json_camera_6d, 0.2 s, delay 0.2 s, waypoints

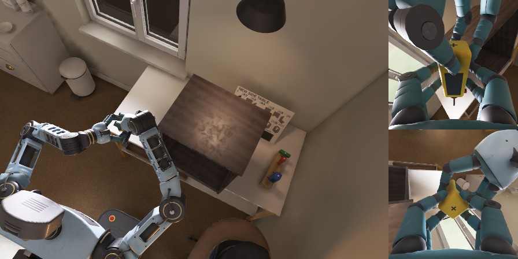R -275 -19 1030, -48 2 88, -80 -41 -43, 19, tips 20 -17 130, 19 18 130, -19 17 130, -19 -16 130. L -299 -17 1070, 69 -31 65, 29 94 14, 41, tips 19 29 130, 19 -28 130, -19 -28 130, -19 30 131. Base. Camera 2448, 8 -40 -91
{"right": {"position": [-0.275, -0.019, 1.030], "rotation": [-0.357, 0.910, -0.212, -0.803, -0.415, -0.427], "gripper": 0.019, "thumb": [0.020, -0.017, 0.130], "index": [0.019, 0.018, 0.130], "middle": [-0.019, 0.017, 0.130], "ring": [-0.019, -0.016, 0.130]}, "left": {"position": [-0.299, -0.017, 1.070], "rotation": [0.663, -0.093, -0.743, 0.294, 0.945, 0.144], "gripper": 0.041, "thumb": [0.019, 0.029, 0.130], "index": [0.019, -0.028, 0.130], "middle": [-0.019, -0.028, 0.130], "ring": [-0.019, 0.030, 0.131]}, "base": [0.000, 0.000, 0.000]}

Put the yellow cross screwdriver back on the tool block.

{"right": {"position": [-0.275, -0.019, 1.029], "rotation": [-0.365, 0.907, -0.211, -0.800, -0.422, -0.426], "gripper": 0.004, "thumb": [0.019, 0.010, 0.115], "index": [0.020, -0.022, 0.103], "middle": [-0.018, -0.023, 0.103], "ring": [-0.018, 0.023, 0.104]}, "left": {"position": [-0.300, -0.017, 1.070], "rotation": [0.664, -0.092, -0.742, 0.294, 0.944, 0.146], "gripper": 0.062, "thumb": [0.019, 0.040, 0.131], "index": [0.019, -0.039, 0.131], "middle": [-0.019, -0.039, 0.131], "ring": [-0.019, 0.039, 0.131]}, "base": [0.000, 0.000, 0.000]}
